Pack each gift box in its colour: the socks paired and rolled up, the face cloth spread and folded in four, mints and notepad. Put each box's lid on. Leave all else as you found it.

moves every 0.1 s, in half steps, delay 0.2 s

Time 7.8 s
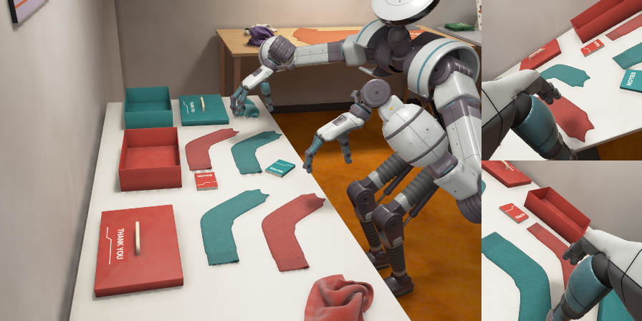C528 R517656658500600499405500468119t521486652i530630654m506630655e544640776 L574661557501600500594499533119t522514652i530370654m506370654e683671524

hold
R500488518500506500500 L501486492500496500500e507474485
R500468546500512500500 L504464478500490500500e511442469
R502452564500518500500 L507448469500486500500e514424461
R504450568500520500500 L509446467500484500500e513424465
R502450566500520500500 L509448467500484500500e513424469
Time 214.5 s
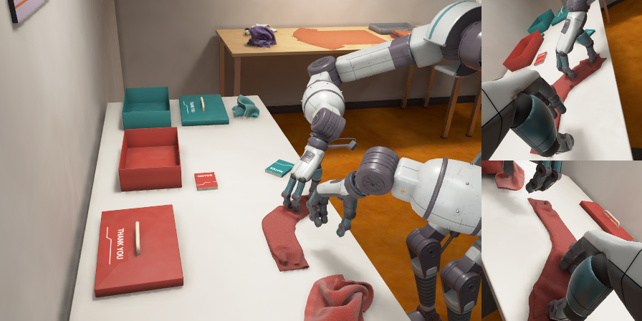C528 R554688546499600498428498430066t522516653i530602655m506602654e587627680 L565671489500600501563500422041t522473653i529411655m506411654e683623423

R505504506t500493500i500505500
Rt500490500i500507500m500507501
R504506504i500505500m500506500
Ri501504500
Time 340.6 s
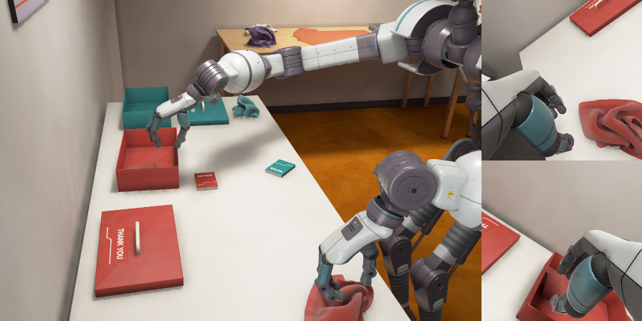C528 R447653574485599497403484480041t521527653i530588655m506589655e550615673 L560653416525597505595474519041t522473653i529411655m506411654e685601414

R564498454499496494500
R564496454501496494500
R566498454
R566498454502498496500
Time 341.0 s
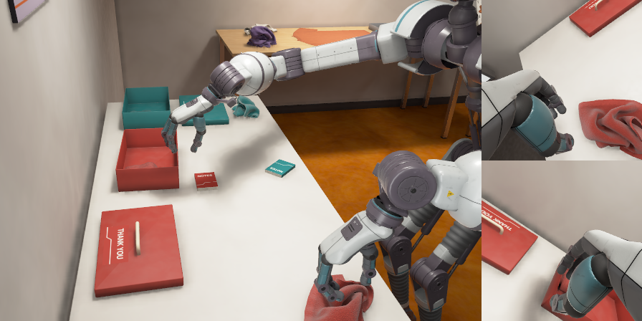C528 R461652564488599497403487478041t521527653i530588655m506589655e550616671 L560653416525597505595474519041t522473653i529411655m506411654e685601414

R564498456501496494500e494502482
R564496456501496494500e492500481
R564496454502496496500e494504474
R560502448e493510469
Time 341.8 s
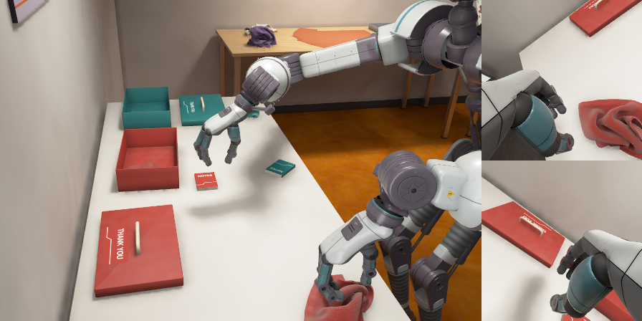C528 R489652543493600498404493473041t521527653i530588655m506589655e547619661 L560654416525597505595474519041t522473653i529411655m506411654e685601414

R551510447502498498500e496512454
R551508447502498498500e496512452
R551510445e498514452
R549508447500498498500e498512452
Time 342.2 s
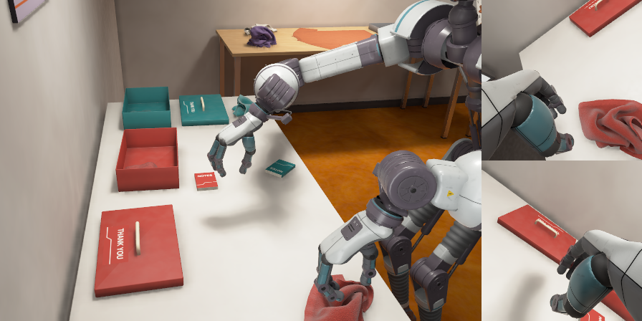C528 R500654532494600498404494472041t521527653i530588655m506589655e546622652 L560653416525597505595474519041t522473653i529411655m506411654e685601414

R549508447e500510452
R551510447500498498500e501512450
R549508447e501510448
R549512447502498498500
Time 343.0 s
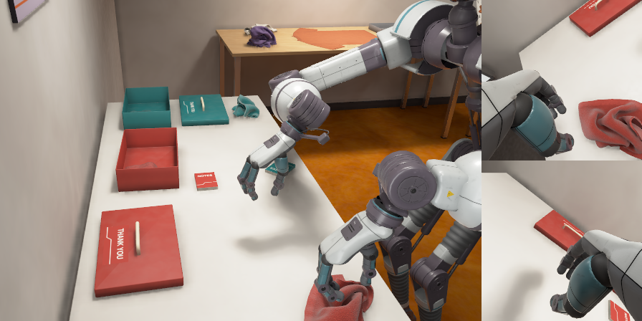C528 R522658508497600499405497470041t521527653i530588655m506589655e547628630 L560653416525597505595474519041t522473653i529411655m506411654e685601414

R549508447500498498500e509506445
R551512447e511510443
R549510447
R551508447502498500500
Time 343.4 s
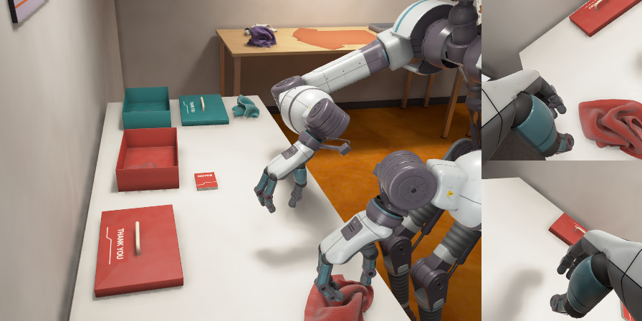C528 R533660497498600499405498469041t521527653i530588655m506589655e549629618 L560653416525597505595474519041t522473653i529411655m506411654e685601414

R551508447502498498500
R551510447500498498500e517504444
R549512447e517504446
R545522446e521510446
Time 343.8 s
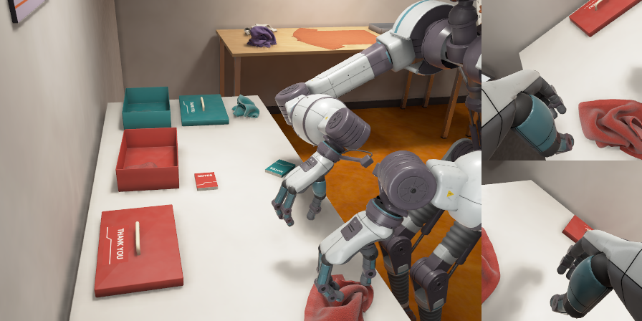C528 R544662485499600500405500468041t521527653i530588655m506589655e552632605 L560653416525597505595474519041t522473653i529411655m506411654e685601414

R541536446e527516447
R539542446e529516449
R539540444e530516451
R541542444e525506449
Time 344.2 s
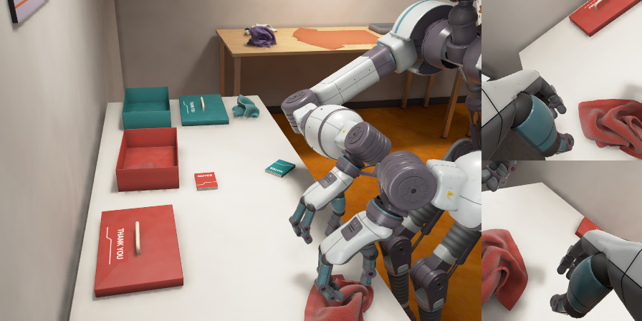C528 R554667473500600500405500468041t521527653i530588655m506589655e557634593 L560654416525597505595474519041t522473653i529411655m506411654e685601414

R537538448e514484455
R521522470e504480474
Re499490494
R500502502
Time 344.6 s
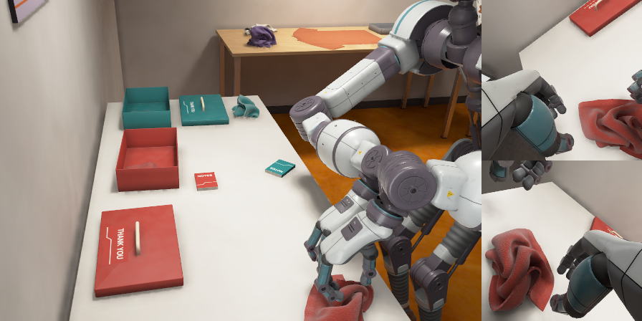C528 R563676461500600500405500468041t521527653i530588655m506589655e562634582 L560653416525597505595474519041t522473653i529411655m506411654e685601414

hold
hold
hold
R500512498500498500500t500501500e494494501
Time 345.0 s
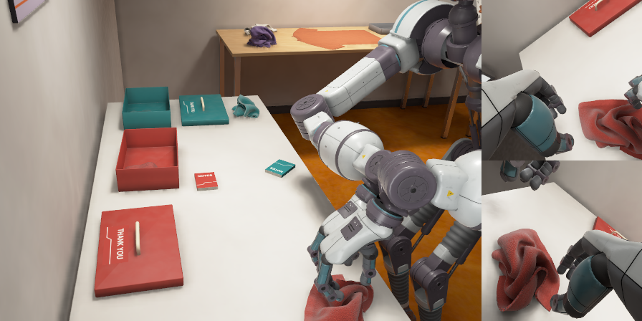C528 R563677460500600500405500468041t521527653i530588655m506589655e562633581 L560653416525597505595474519041t522473653i529411655m506411654e685601414

R498522496500496500500e492490501
R496526496i500499500m500499500e492488501
R496524496500498500500e494488501
R497526494500496500500e498498500
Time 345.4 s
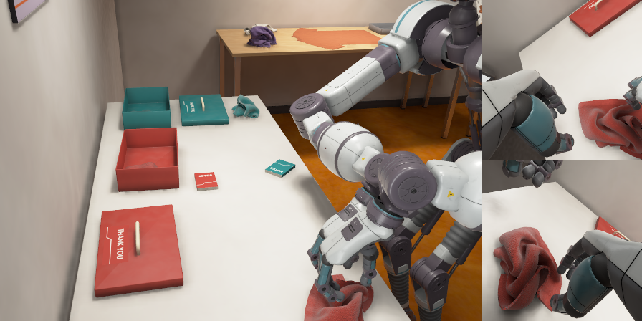C528 R563680460500600500406500466041t521528653i530588655m506589655e561632581 L560654416525597505595474519041t522473653i529411655m506411654e685601414

R497526494e502506502
R500516498
R500504500
hold
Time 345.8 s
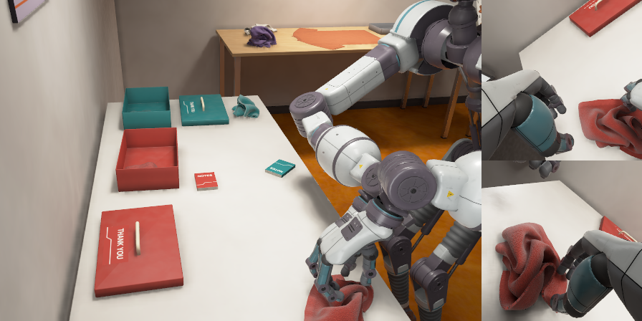C528 R563685459500600500407500464039t521528653i530588655m506588655e561631581 L560654416525597505595474519041t522473653i529411655m506411654e685601414

hold
hold
R500506500
R500510500
R500508500
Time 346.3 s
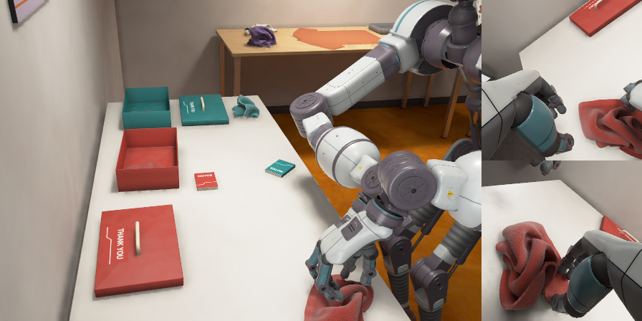C528 R563686459500600500407500464039t521528653i530588655m506588655e561631581 L560653416525597505595474519041t522473653i529411655m506411654e685601414

hold
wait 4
R500502500
R500504500
hold
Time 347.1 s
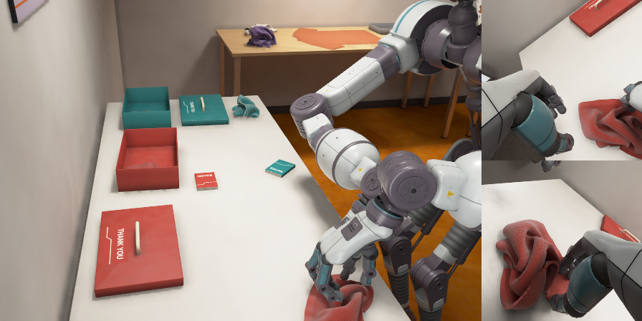C528 R563687459500600500407500464039t521528653i530588655m506588655e561632581 L560653416525597505595474519041t522473653i529411655m506411654e685601414

hold
hold
R500502500
R500504500
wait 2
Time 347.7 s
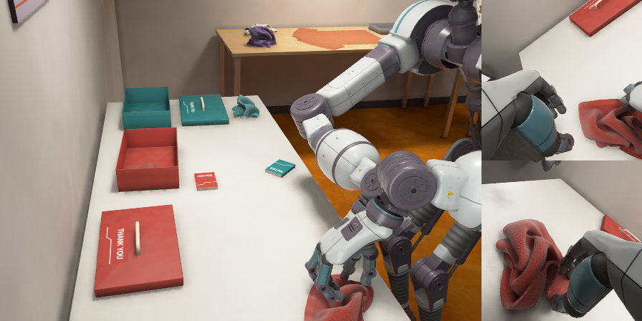C528 R563688459500600500407500464039t521528653i530588655m506588655e561632581 L560653416525597505595474519041t522473653i529411655m506411654e685601414

hold
R500504500t501501500
R500506500
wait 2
R500504500498500502500
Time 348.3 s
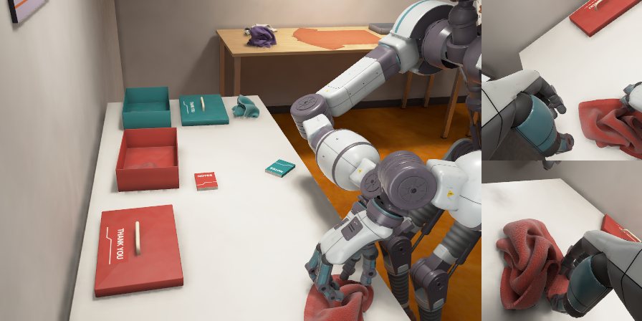C528 R563688459500600500407500464039t521528653i530588655m506587655e561632581 L560653416525597505595474519041t522473653i529411655m506411654e685601414

R498504500498500504500t501506499i500496499m500498499
Rt501513498i500492499m500496499
R498504498t501517497i500490498m500494499
Rt501513497i500492498m500495499
Rt501509498i500493499m500495499
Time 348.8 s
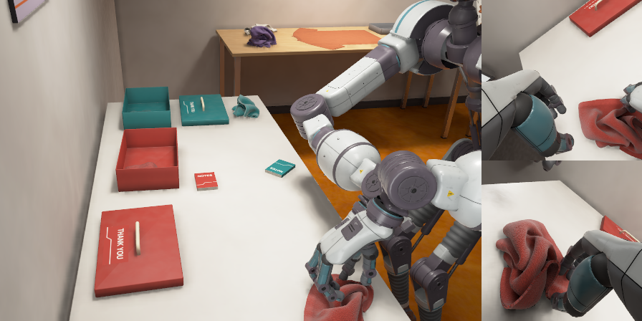C528 R563688459498600499407498464032t522533652i530584654m506586654e561633581 L560653416525597505595474519041t522473653i529411655m506411654e685601414

Rm500496499
R498500500t500504500i500496500m500496500
Rt500504499i500496499m500496500
Rt500504499i500496499m500496500
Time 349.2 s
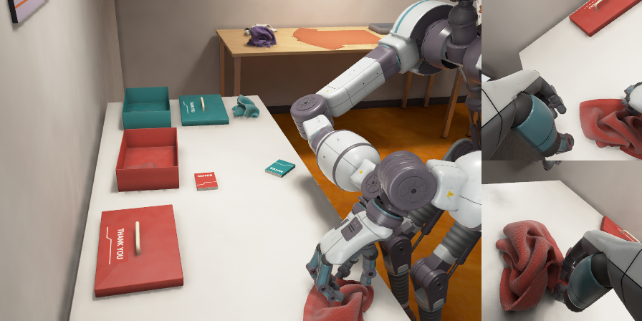C528 R562689458498600499407498464010t523547650i530575653m506580653e562633581 L560653416525597505595474519041t522473653i529411655m506411654e685601414

Rt500504499i500496499m500496500
hold
R498500500t500504499i500496499
Rt500505499i500495499m500498499
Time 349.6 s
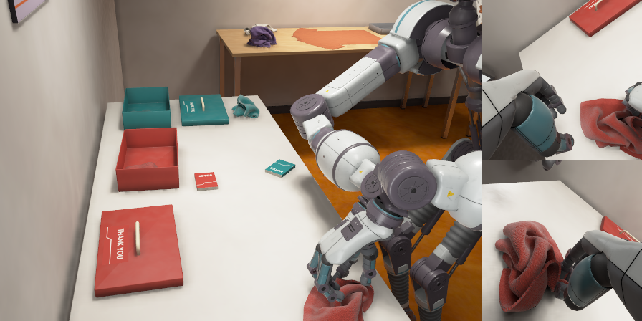C528 R562689458498600499407498464004t523549650i530572652m506575653e562633581 L560653416525597505595474519041t522473653i529411655m506411654e685601414

hold
R498502498m500498500
Rt500506499i499495499m500498500
Rt500506498m500498500
Rt500507498i500494498m500498500
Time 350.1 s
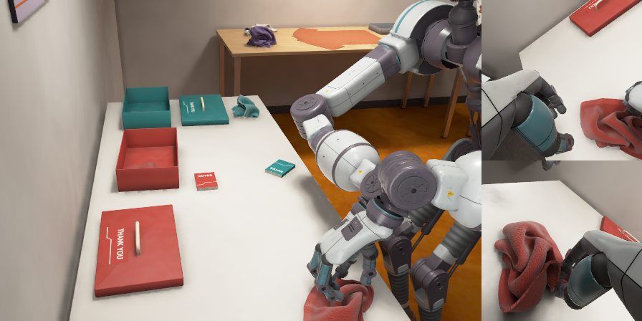C528 R562689458498600499407498464002t523550650i530572653m506573652e562632581 L560653416525597505595474519041t522473653i529411655m506411654e685601414

Ri500493498m500497500
hold
Rt500508498i500493498
Ri500492498
Rm500498499
Rt500509497m500497499
Ri500491497
Rt500510497
R500500500m501497499
R499492506
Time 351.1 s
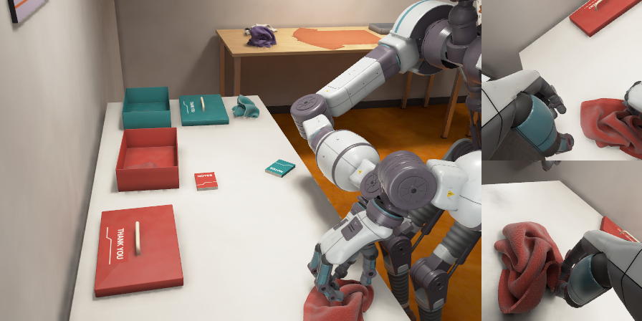C528 R562689458498600499407498464000t523550651i530571654m505570653e562632581 L560653416525597505595474519041t522473653i529411655m506411654e685601414

R499482510500500502500
R499476512m500497499
R499476514e487486513
R496480526498498500500i499490497e482488526
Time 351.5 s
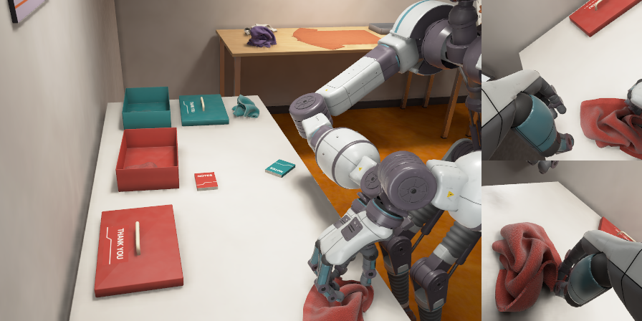C528 R562686460497600499407497464000t523550651i530571654m506569653e561632582 L560653416525597505595474519041t522473653i529411655m506411654e685601414

R496486539t500510496e479494538
R494490547500498500500
R494490547t500511496m500497499
R494488547500498502500
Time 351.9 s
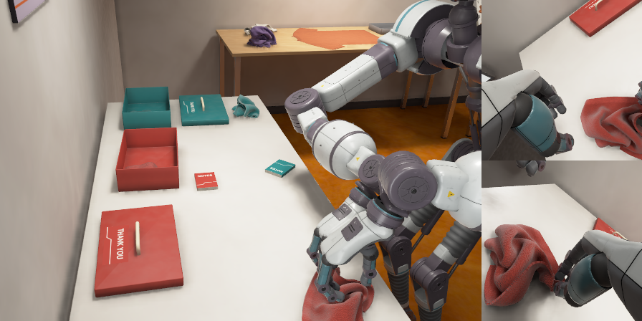C528 R561682466496600498407496463000t523549652i530571654m506569653e557630587 L560654416525597505595474519041t522473653i529411655m506411654e685601414

R494490547500496502500
R494490547e482492544
R494490547
R492492545500498500500
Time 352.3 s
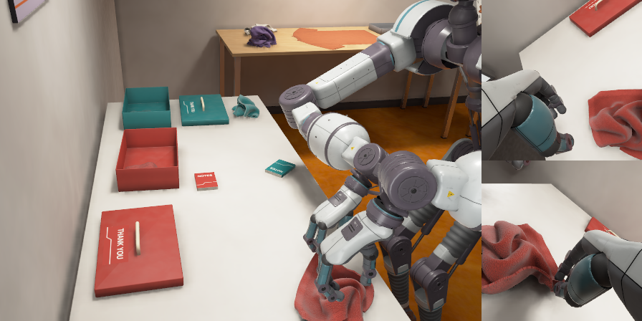C528 R559680477495600497408494461000t523549652i530570654m506568653e553630597 L560653416525597505595474519041t522473653i529411655m506411654e685601414

R490496545500496500500
R488498545502496500500e486494547
R488498545502496500500e486490545
R490498543500496500500e488492547
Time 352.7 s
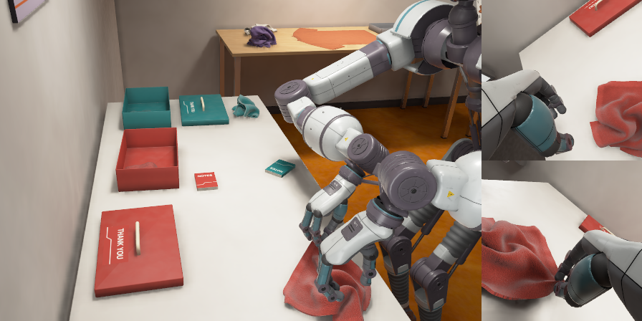C528 R558678487495600497409494459000t523549652i530570654m506568653e550629608 L560653416525597505595474519041t522473653i529411655m506411654e685601414

R490498543500496500500e490496549
R488498545500496500500e492496549
R488498545e493494551
R490498545500496500500e494492549
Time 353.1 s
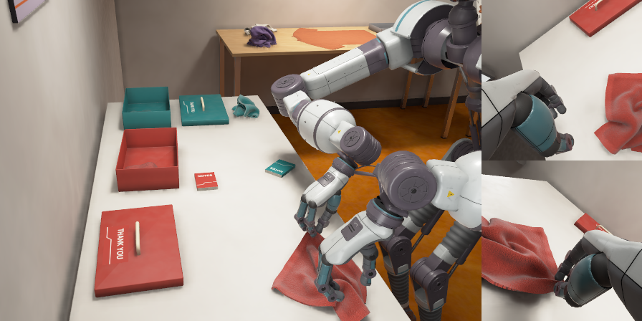C528 R555678496494600497410494457000t523549652i530571654m506568653e548628618 L560653416525597505595474519041t522473653i529411655m506411654e685601414

R492498541e496494547
R494500527500498500500e497496528
Re499498510
hold
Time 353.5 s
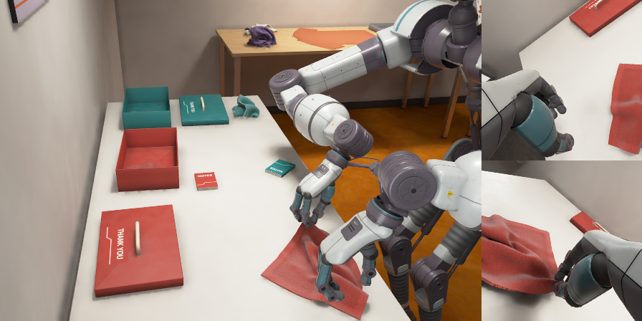C528 R553677505494600497411493455000t523549652i530571654m506568653e546627629 L560653416525597505595474519041t522473653i529411655m506411654e685601414

hold
hold
hold
L486510525500504504500
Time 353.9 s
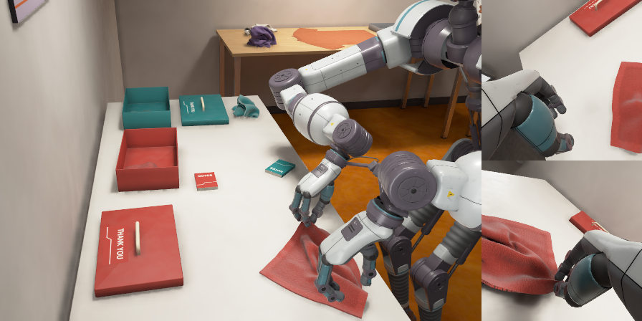C528 R553677506494600497411493454000t523549652i530571654m506568653e546626630 L560654416525597505595474519041t522473653i529411655m506411654e685601414

L472522549499508508500
L467528559499510508500
L467526557499510508500
L469526557499510510500
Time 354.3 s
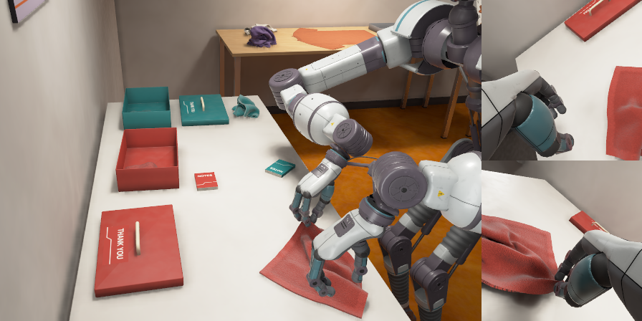C528 R553677506494600497411493454000t523549652i530571654m506568653e546626630 L555657424521598504597478515041t522473653i529411655m506411654e682604415

L469526557499510510500t500499500i500501500m500501500
L469526555499508510500
L467526557501508510500e479518508
L469528557501510510500
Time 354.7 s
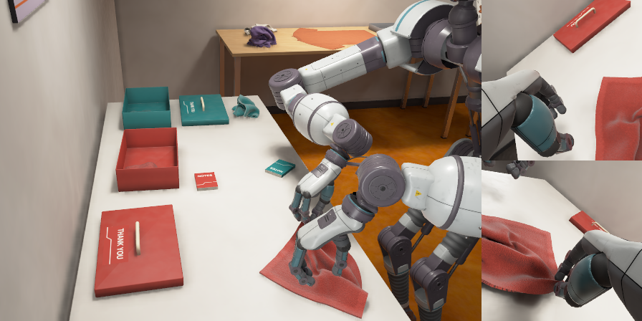C528 R553677506494600497411493454000t523549652i530571654m506568653e546626630 L549662435516599502598484509041t522473654i529412655m506412654e679608416

L469526557499510510500
L469528557499510508500
L469526555499510508500
L476526546501508508500
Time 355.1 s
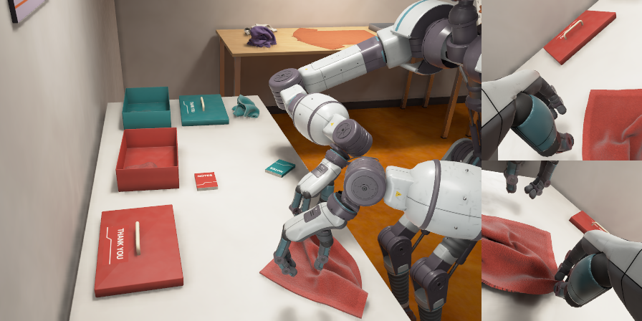C528 R553677506494600497411493454000t523549652i530571654m506568653e546626630 L542668447509600500600491502040t522472654i529412655m506412654e675612418

L482526540501506508500
L485526534501506506500
L485526534500506504500
L485526534500506504500e485514507
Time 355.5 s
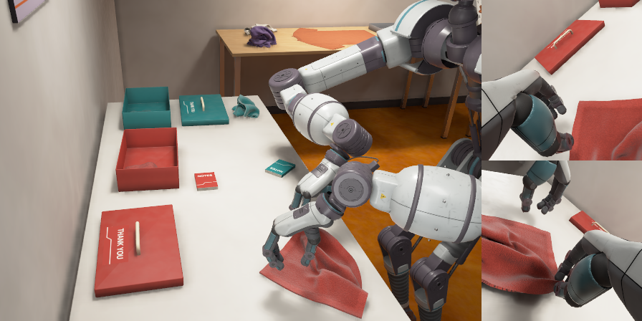C528 R553677506494600497411493454000t523549652i530571654m506568653e546626630 L536674457503600500600497496040t522472654i529412655m506412654e670618420

L483526534501506506500
L483524534501504506500
L485524534500504504500
L492526521500504504500
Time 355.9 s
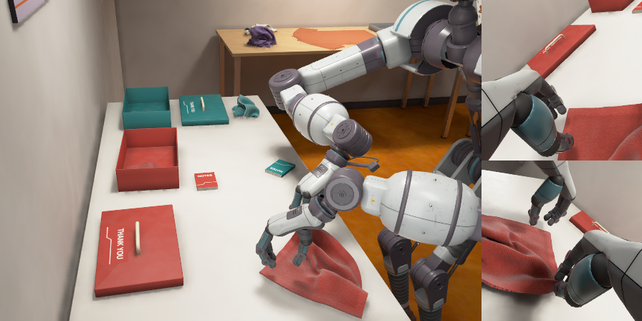C528 R553677506494600497411493454000t523549652i530571654m506568653e546627630 L532679464500600500600500492040t522472654i529412655m506412654e667622422

L499526506
L502524500
L500522500
L500514500
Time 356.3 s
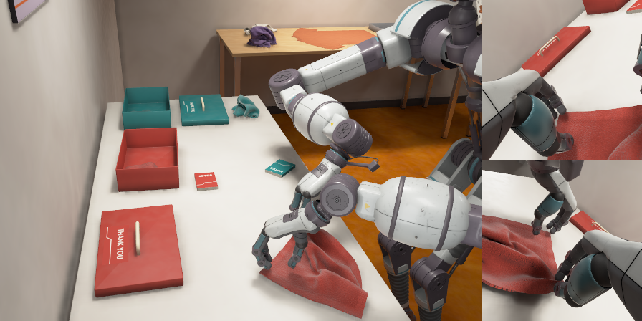C528 R553677506494600497411493454000t523549652i530571654m506568653e546627630 L531685468498600500599502490040t522472654i529412655m506412654e665626424

hold
hold
hold
L500508498
L500514500
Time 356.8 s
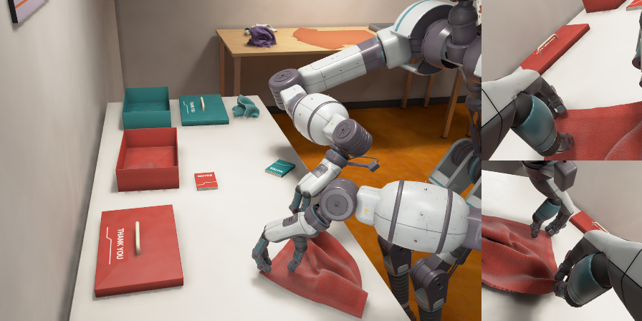C528 R553677506494600497411493454000t523549652i530571654m506568653e546627630 L531687468498600500599502490040t522472654i529412655m506412654e665627425

L500510500
hold
hold
Lt499499500
